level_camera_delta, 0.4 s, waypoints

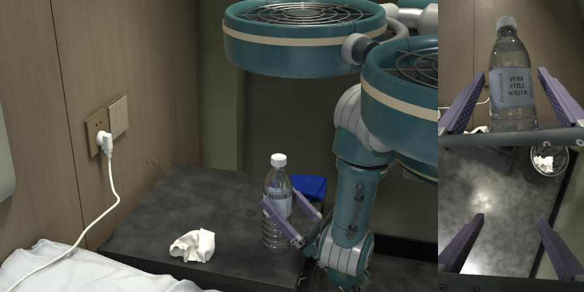R 558 546 1195, -38 91 14, 6 -13 99, 80. L 109 575 985, -65 -62 43, 55 0 83, 80. Camera 1199, -1 42 91, 100 2 0

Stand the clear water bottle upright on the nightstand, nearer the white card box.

R500500500 L546487469490500484500
